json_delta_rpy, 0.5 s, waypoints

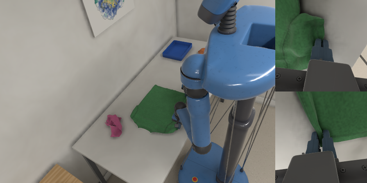R 327 -263 814, 7 0 -100, 100 1 7, 11. L 254 60 814, 8 0 -100, -100 -1 -8, 2. Base. Camera -175 901 2086, 49 -55 -68, -83 -54 -16

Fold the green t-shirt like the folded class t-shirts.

{"right": {"position": {"x": 5.9, "y": 0.6, "z": -3.2}, "rotation": {"roll": 0.0, "pitch": 0.1, "yaw": 0.0}, "grip": 0.00}, "left": {"position": {"x": 2.3, "y": 0.6, "z": -3.5}, "rotation": {"roll": 0.1, "pitch": 0.2, "yaw": 0.0}, "grip": 0.00}, "base": {"forward": 0.2, "left": 0.1, "turn_left": 0.0}}
